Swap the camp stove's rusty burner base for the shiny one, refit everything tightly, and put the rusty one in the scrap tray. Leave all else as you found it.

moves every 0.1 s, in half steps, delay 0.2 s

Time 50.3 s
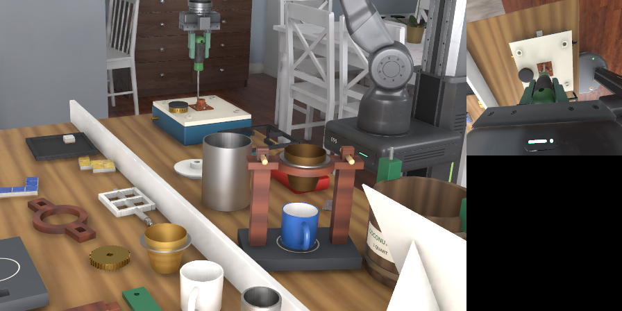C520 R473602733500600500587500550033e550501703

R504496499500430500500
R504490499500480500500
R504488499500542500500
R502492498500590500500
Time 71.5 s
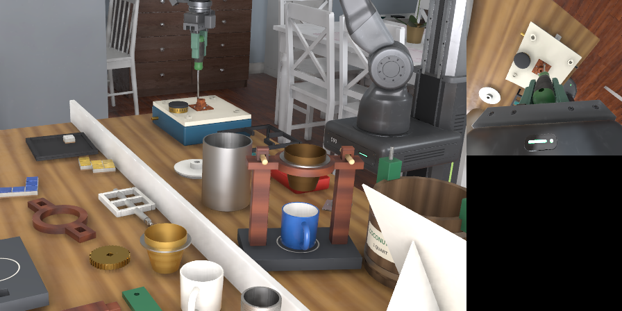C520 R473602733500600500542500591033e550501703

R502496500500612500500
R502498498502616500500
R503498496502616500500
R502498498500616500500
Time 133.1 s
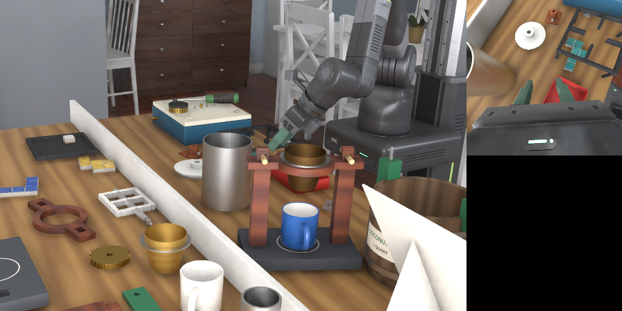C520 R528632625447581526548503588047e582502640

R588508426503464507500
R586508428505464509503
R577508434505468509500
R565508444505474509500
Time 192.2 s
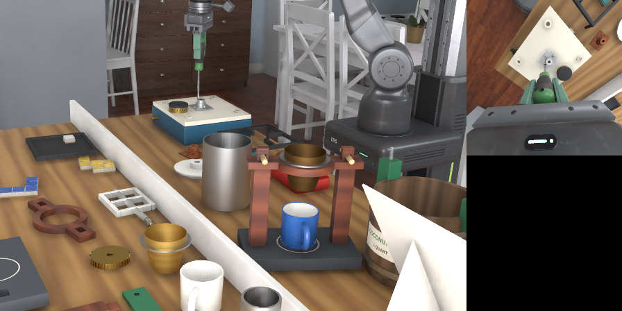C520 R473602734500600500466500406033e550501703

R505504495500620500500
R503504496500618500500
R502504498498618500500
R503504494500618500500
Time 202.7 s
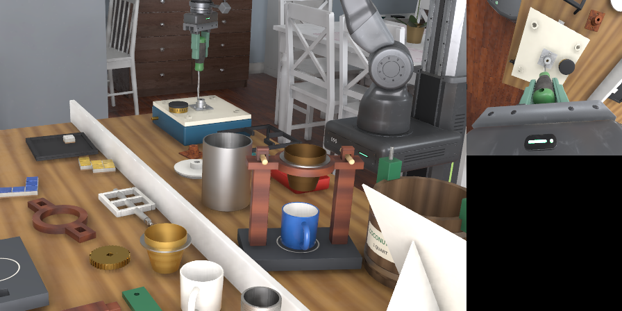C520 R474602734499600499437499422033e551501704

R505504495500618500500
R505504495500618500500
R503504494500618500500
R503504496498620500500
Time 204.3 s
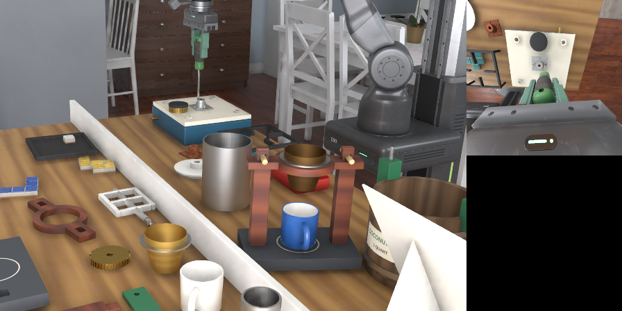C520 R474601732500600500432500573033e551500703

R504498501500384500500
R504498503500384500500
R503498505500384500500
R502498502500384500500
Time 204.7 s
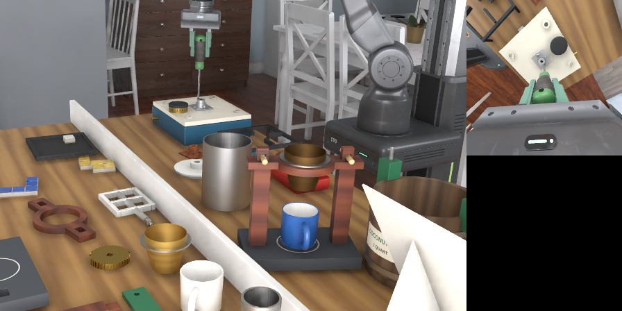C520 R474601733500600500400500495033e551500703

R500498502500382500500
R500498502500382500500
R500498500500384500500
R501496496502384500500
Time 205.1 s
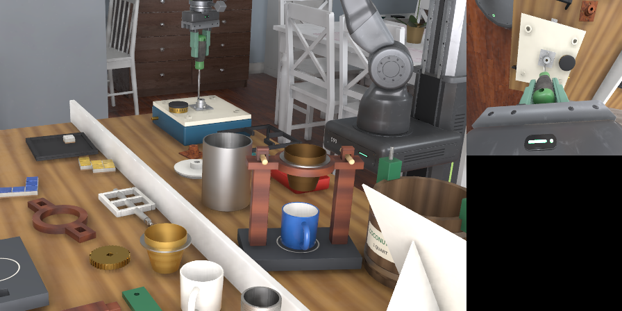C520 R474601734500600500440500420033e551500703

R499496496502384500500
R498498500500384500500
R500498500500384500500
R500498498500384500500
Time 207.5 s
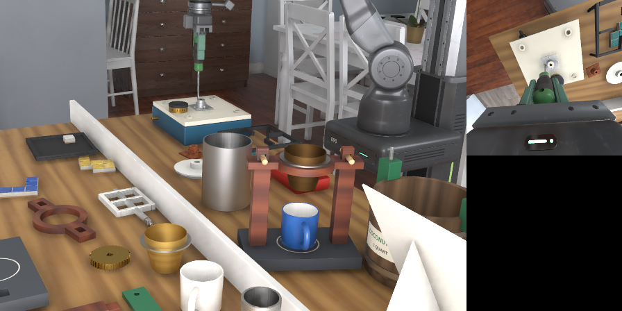C520 R473602734499600500519500402033e550501703

R507504497500620500500
R505504497500620498500
R504504499498620498500
R506504499498620500500
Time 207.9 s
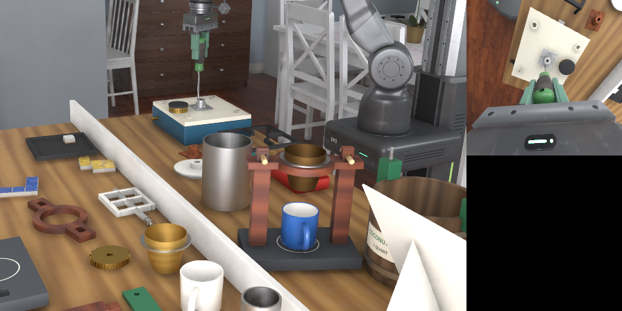C520 R474602733499600500446500416033e551501703

R505504495500620500500
R505504495500622500500
R503504494500622500500
R502498500500490500500
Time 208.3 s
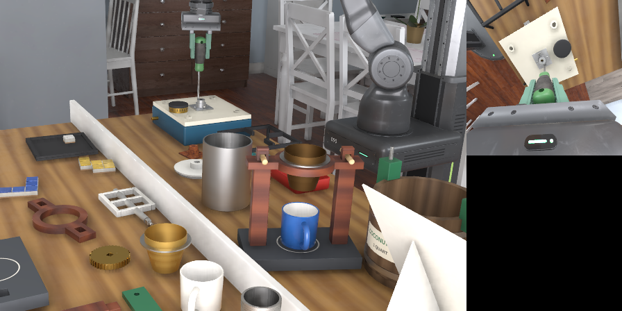C520 R474602733499600500400499496033e551501703

hold
R502498500
hold
hold
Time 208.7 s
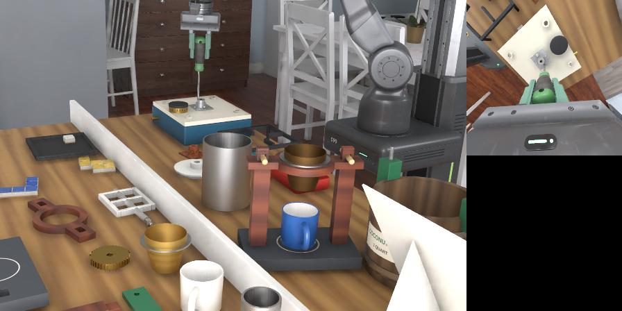C520 R474602733500600500400500505033e551501703

R503502496
R503504494500502500500
R503504496498530500500
R501504496498558500500
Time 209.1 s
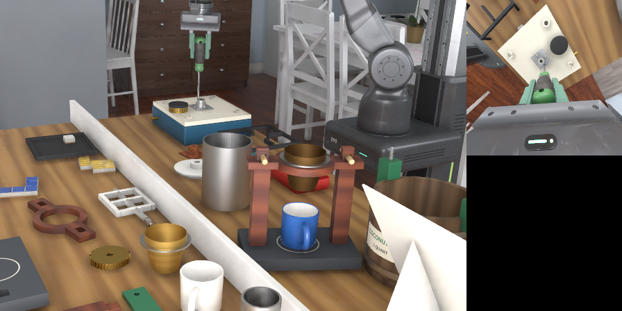C520 R474602733500600501400499505033e551501703

R501504496498546500500
R505504497498522502500
hold
hold
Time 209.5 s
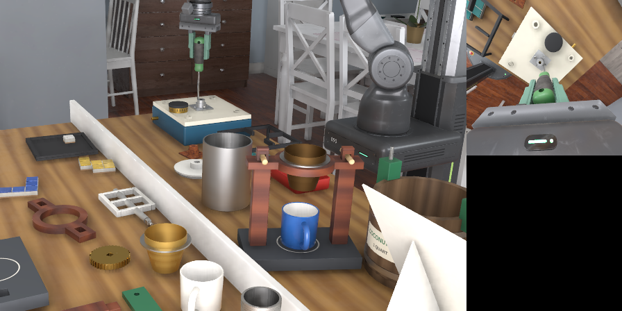C520 R474602733500600501405500530033e550501703

R504494499
R500486498498498498500
R502478498498458498500
R507474497500414500500
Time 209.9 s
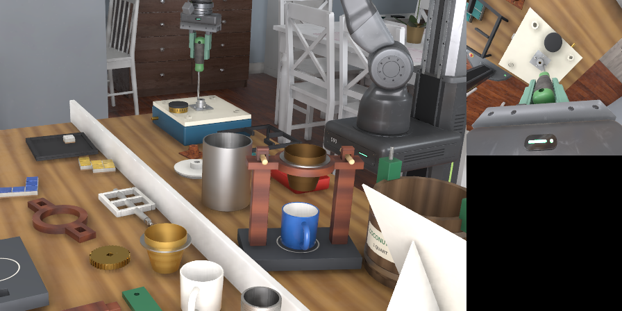C520 R474602733499600501405499530033e551500703

R506480499500392500500
R506482499500388500500
R505482497500386500500
R505482495500386500500
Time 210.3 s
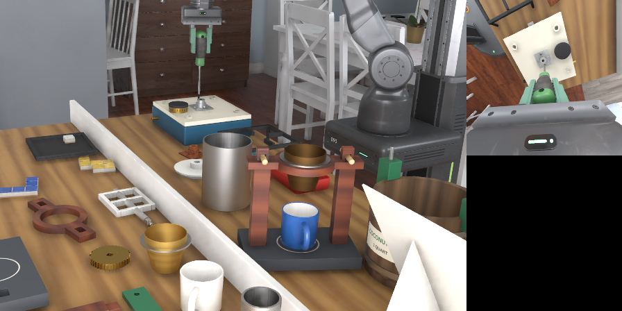C520 R474598732500600500405500468033e553499702

R505484493500388500500
R506486491500388500500
R506488487502386500500
R507488485502386500500
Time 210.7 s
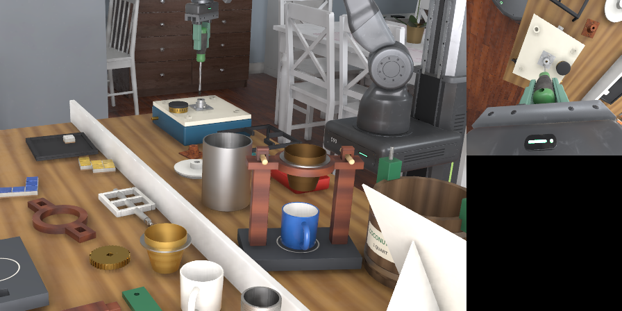C520 R475595732500600500451500413033e554498702

R506490487500386500500
R504490487500386498500
R506492487500386500500
R507494485500386500500
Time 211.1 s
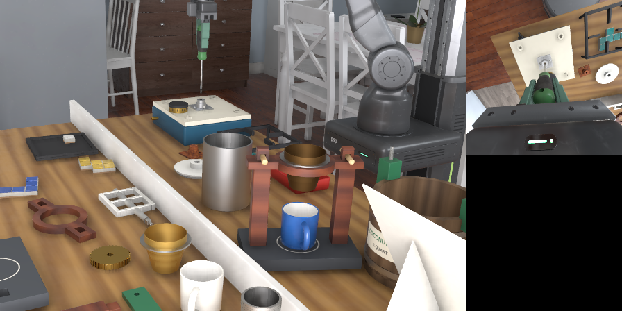C520 R476593729500600500543500410033e556497701

R508498487500386500500
R506500487500386500500
R506502487500386500500
R506502487500386500500
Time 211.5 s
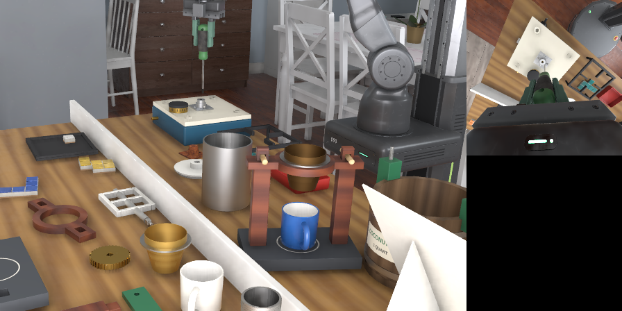C520 R477592726500600500596500474033e557497700

R506504489500386500500
R508508491500388500500
R511510494500388502500
R509512495500394502500
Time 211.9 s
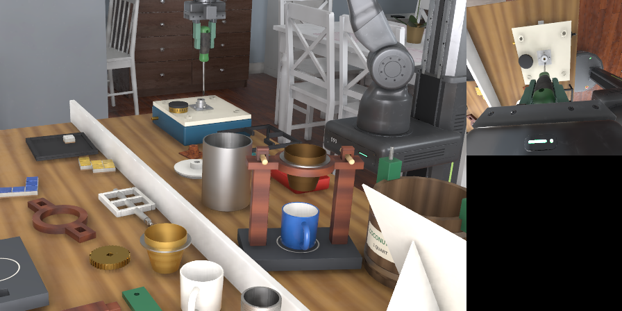C520 R477593724500600500583500555033e558496699

R503506496500432500500
hold
hold
hold
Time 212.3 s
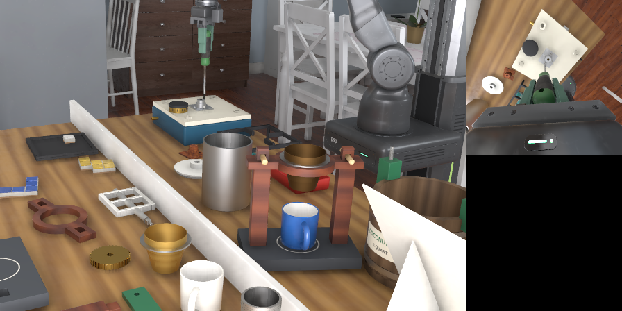C520 R478596723500600500537500593033e558496698

R504506501
R504514501
R504516501
R502516500
R502518500
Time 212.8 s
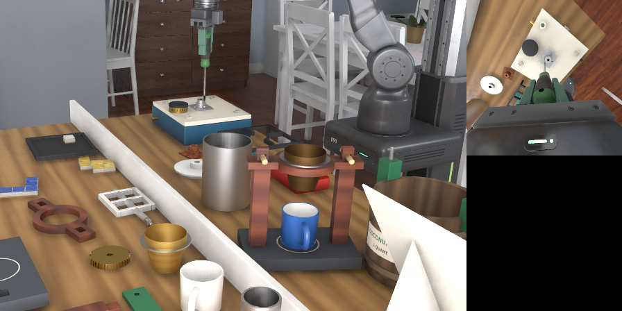C520 R478597723500600500536500593033e557497698

R502518500500506500500
R504510501500548502500
R502504498502594500500
R502504502500614500500
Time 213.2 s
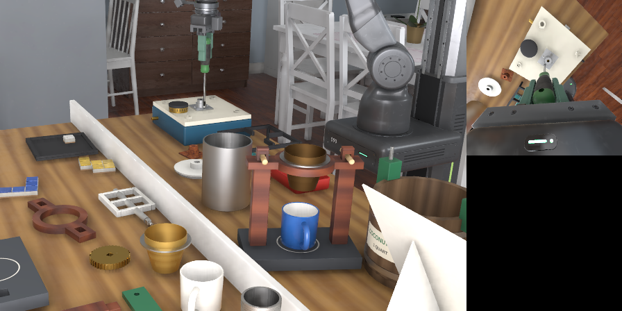C520 R478601723500600500538500593033e555498699

R502504500500618500500
R504504503500620500500
R504504499502620500500
R504502501500620500500
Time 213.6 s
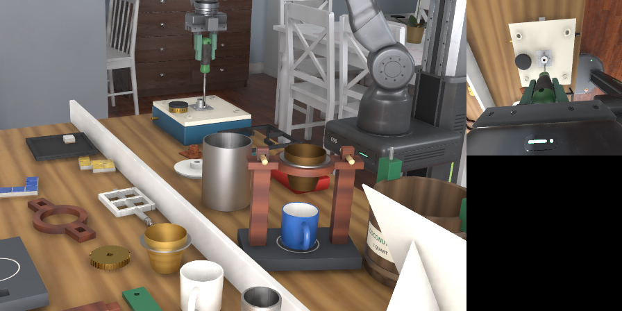C520 R478601724500600499587501550033e555498699

R504502501500618500500
R504502501500618500500
R506502499500620500500
R506502499500620500500
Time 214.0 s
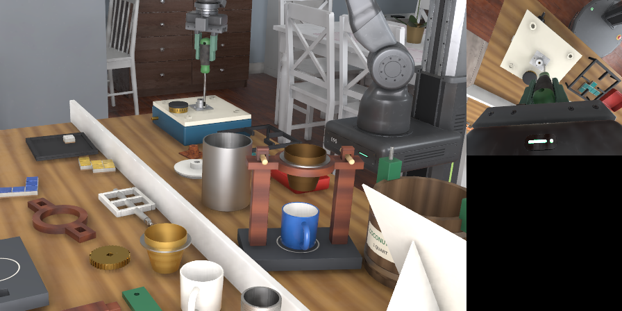C520 R478602724499600500589500454033e556498699

R502502498500618498500
R502502498500618498500
R505502497500620500500
R504502499500620500500
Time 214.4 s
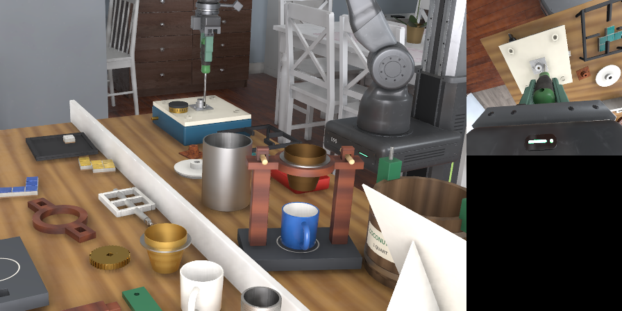C520 R479602724499600500521500402033e556497699

R505502497500618500500
R505502497500618500500
R503502496500620500500
R502502498498620500500
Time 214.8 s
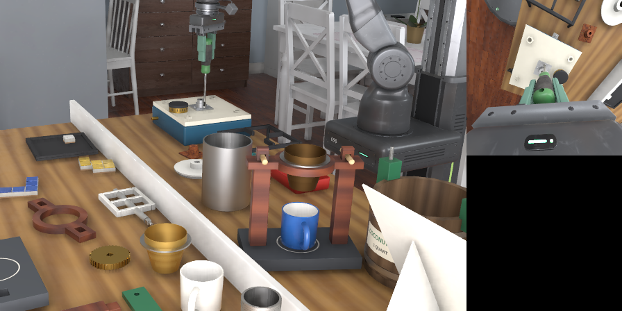C520 R479602724500600500437500422033e556497699

R503502496500618500500
R502502498500618500500
R500502498500620500500
R500502498500620500500
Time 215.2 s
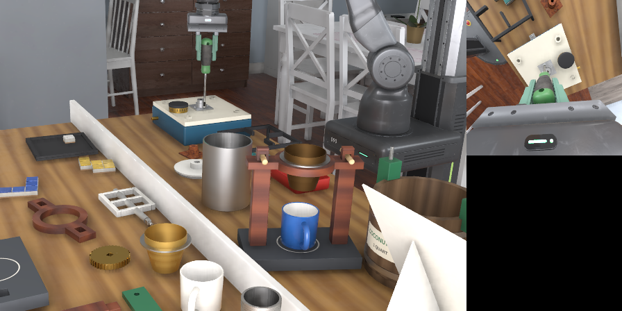C520 R479602723500600500401500488033e556497699

R500502498500620500500
R504502499500620502500
R504500499500610502500
R502494500500570500500
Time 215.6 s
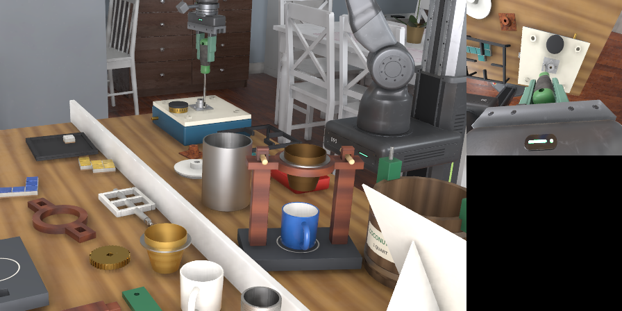C520 R479602723500600500428500569033e556498699

R500486498500518498500
R500486498500456498500
R504492499500408500500
R504498499500388500500
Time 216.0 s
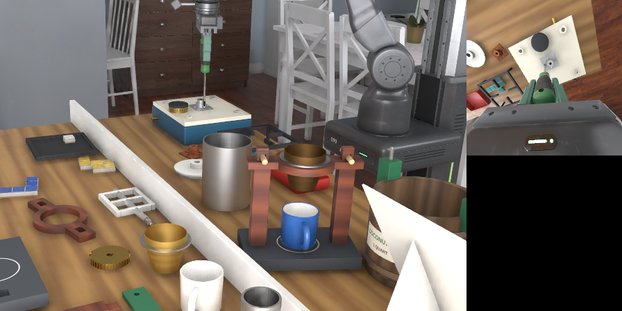C520 R478601723500600500482500598033e556497699

R504498499500384500500
R504498499500384500500
R504498501500384500500
R504498501500384500500
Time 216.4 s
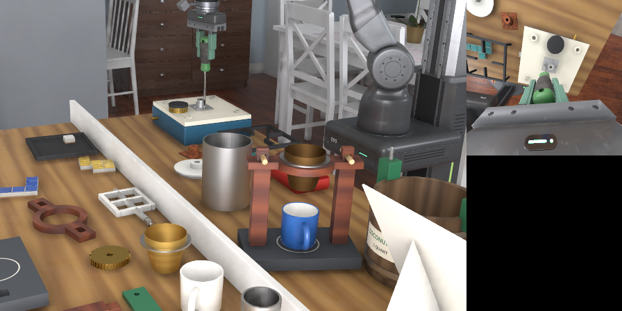C520 R479600723500600500426500567033e556497698

R506498501500384500500
R506498501500384500500
R504498503500384500500
R502498502500384500500
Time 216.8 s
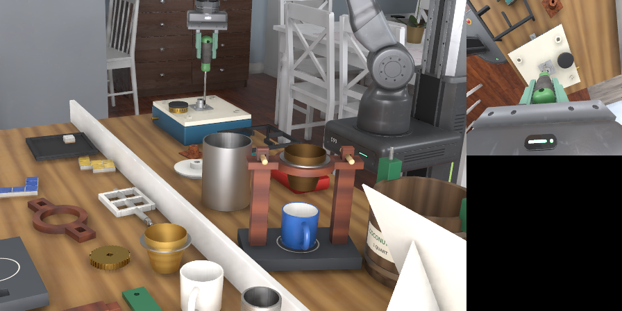C520 R479600723500600500403500476033e557497699

R502498500500382500500
R502498500500382500500
R502498498502384500500
R500498498502384500500
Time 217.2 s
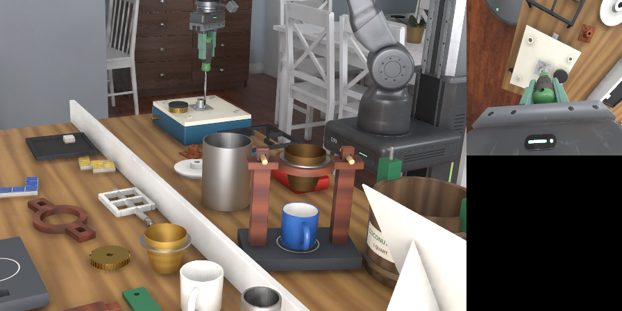C520 R479600724500600500456500410033e557497699

R500498500500384500500
R498498500500384498500
R500498500500384500500
R500496498500382500500
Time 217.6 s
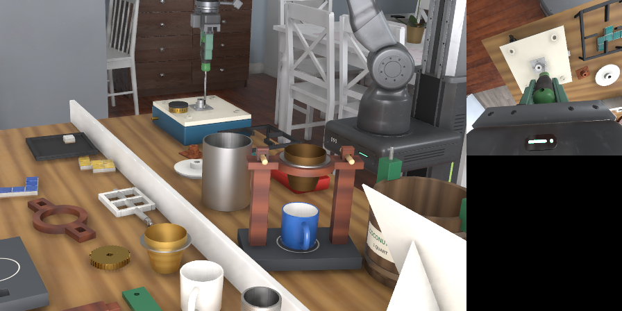C520 R479600724500600500540500409033e557497699

R501496496502384500500
R501498494502384500500
R502500498500392500500
R502506500500432500500
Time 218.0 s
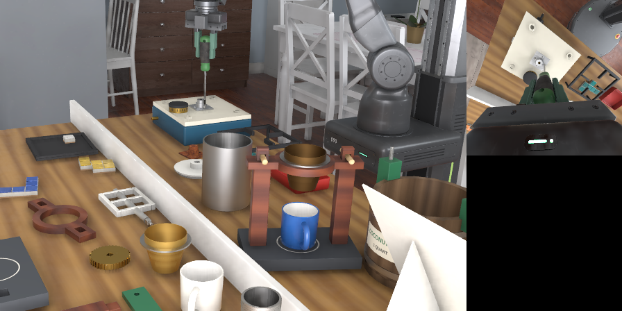C520 R478600724500600500596500472033e556497699

R504512501500474502500
R504510499
hold
hold
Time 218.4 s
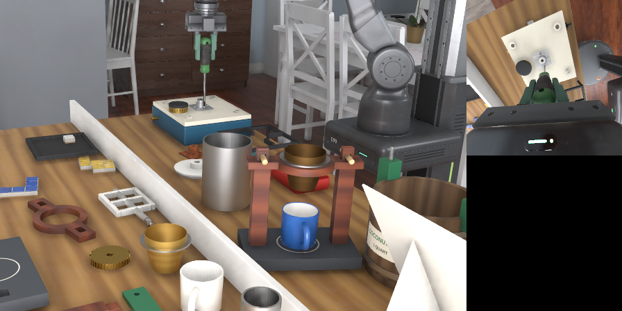C520 R478602723500600500597500524033e556498699

R500504500500550498500
R504504501500598500500
R504504501500616500500
R504504501500618500500
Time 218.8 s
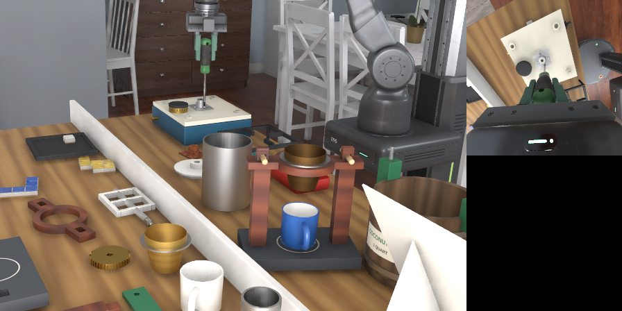C520 R478602724500600500599500511033e555498699

R504504501500618500500
R504504501500620500500
R506504499500620500500
R506502499500618500500
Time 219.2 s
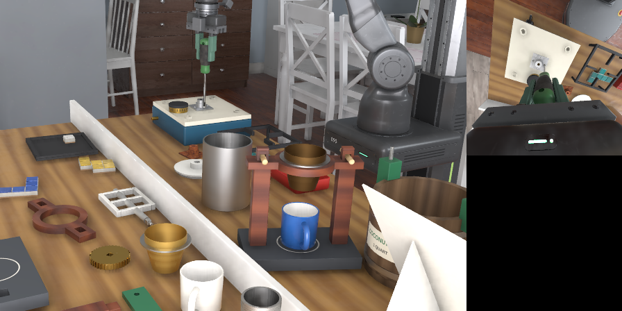C520 R478602724499600500573500432033e556498699

R506502499500618500500
R502502498500620498500
R503502496500620498500
R505502497500618500500
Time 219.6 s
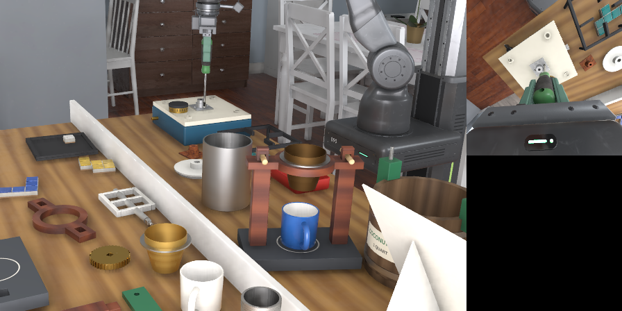C520 R479602724499600500495500400033e556497699

R502502498500618500500
R503502496500618500500
R502502498500618500500
R504502499500620502500
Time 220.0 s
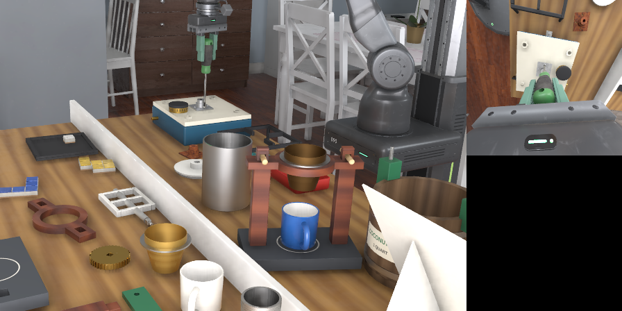C520 R479602723499600500427500431033e556497699

R500502498500620500500
R502502498500618500500
R502502498500618500500
R500502500500618500500
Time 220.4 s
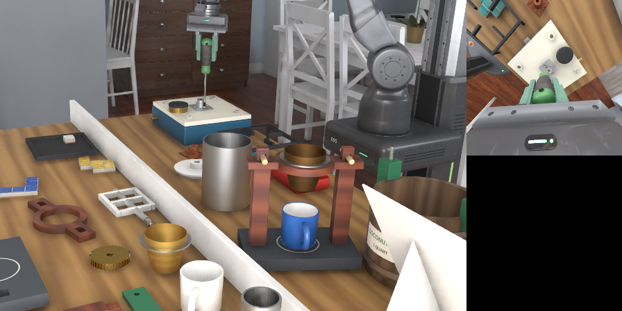C520 R479602723500600500403500523033e556497699

R500502498500618500500
R501500496502612500500
R502494498502572500500
R502488500500518500500
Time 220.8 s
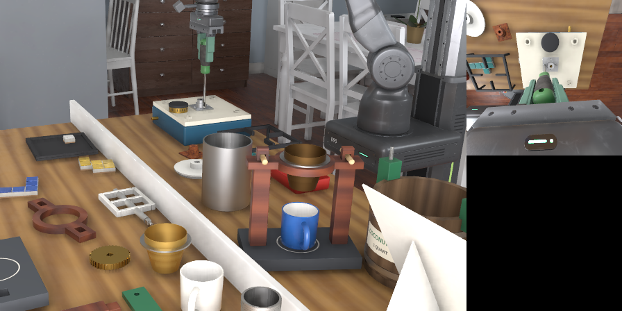C520 R478602723500600500454500589033e556498699

R504488499500456500500
R506494499500408500500
R506496499500388500500
R504498499500384500500
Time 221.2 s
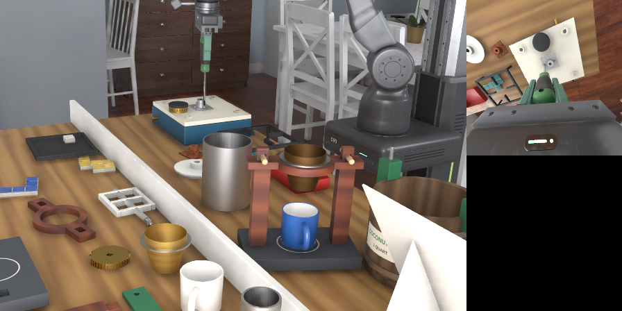C520 R478600723500600500470500595033e556497698

R504498499500384500500
R502498500500384498500
R502498500500384498500
R504498501500384500500
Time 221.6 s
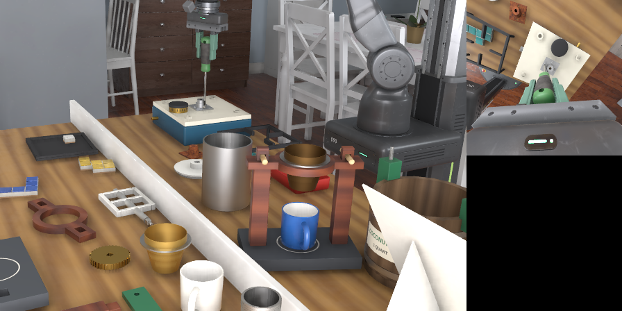C520 R479600723499600500413499549033e557497698

R504498501500384500500
R504498501500384500500
R504498501500384500500
R502498502500382500500
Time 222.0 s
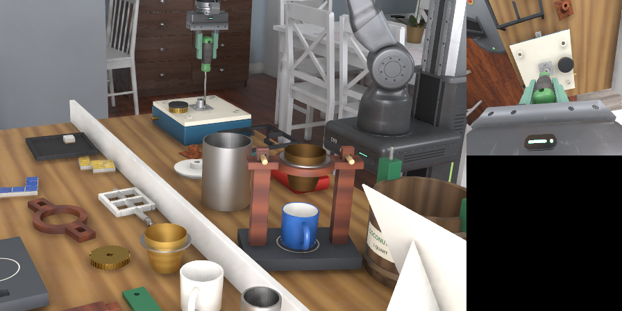C520 R479600723500600500410500456033e557497699

R502498502500382500500
R502498500500384500500
R500498500500384500500
R500498498502384500500
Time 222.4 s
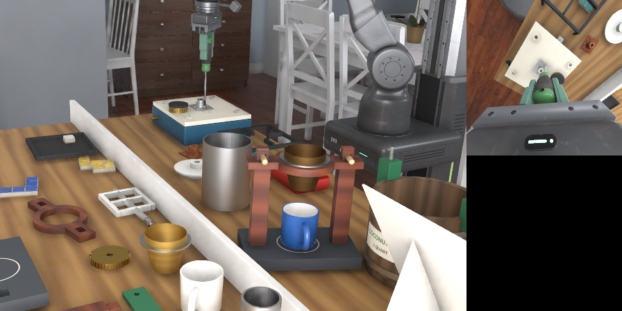C520 R479600724500600500477500403033e557497699

R501498496502384500500
R500496498500384500500
R502496500500384500500
R500498500500384500500
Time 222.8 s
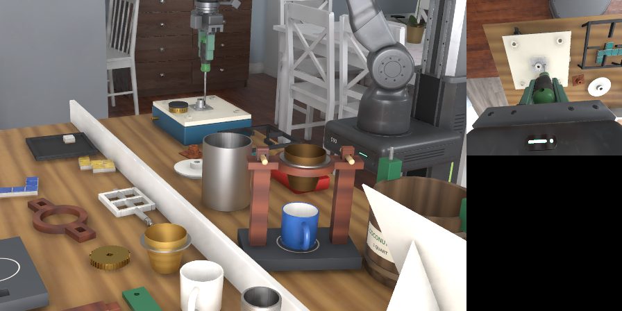C520 R479601724500600500550500413033e556497699

R500498498500382500500
R500500498500390500500
R500506498500432500500
R504512499500476502500
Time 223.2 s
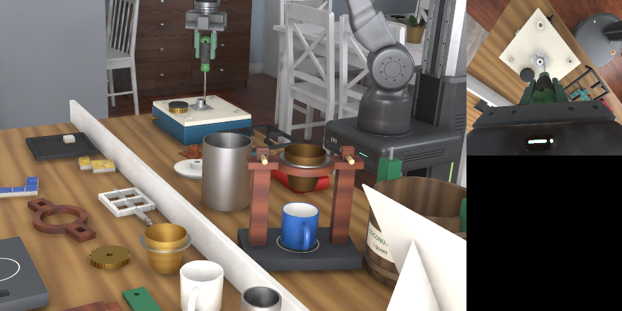C520 R478600724500600500600500494033e556497699

R506510499
hold
hold
hold
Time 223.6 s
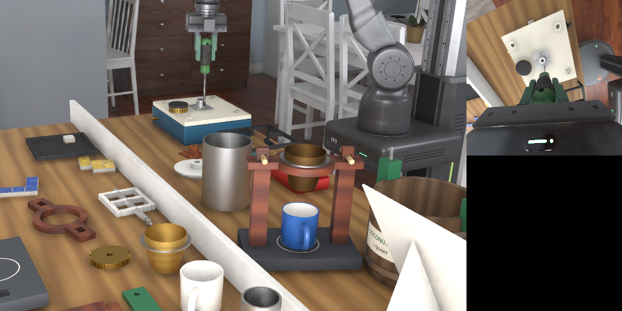C520 R478602724499600500597501524033e556498699

R502504498500548498500
R502504500500598498500
R502504500500616498500
R504504499500618500500
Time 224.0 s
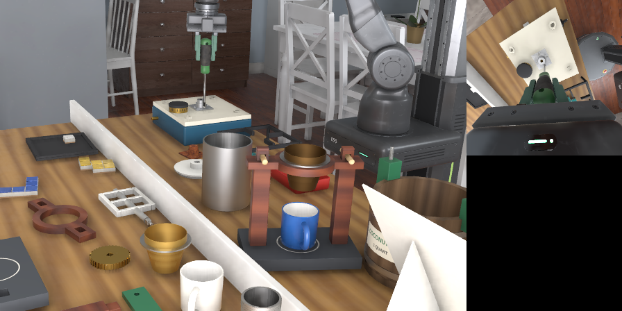C520 R478602724499600500599501511033e556498699

R506504499500620500500
R504504499500620500500
R504504499500618500500
R504504499500618500500
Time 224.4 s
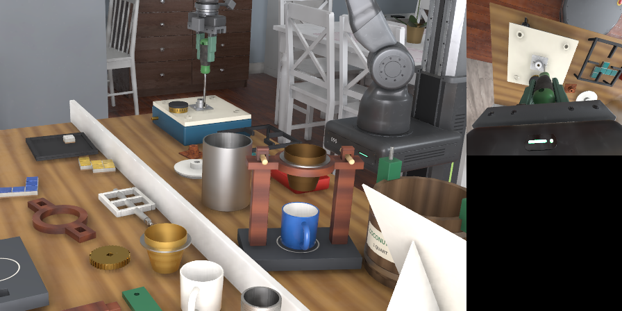C520 R479602724499600500565500424033e556498699

R504504499500618500500
R505504497500620500500
R505504497500620500500
R503504496500618500500
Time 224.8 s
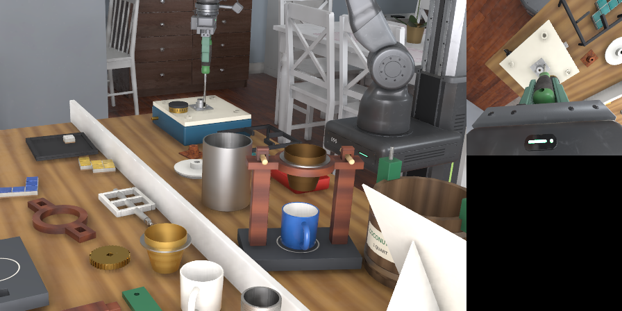C520 R479602724500600500484500401033e556498699

R502504500498618500500
R503504496500620500500
R505504497500620502500
R504504499500618502500
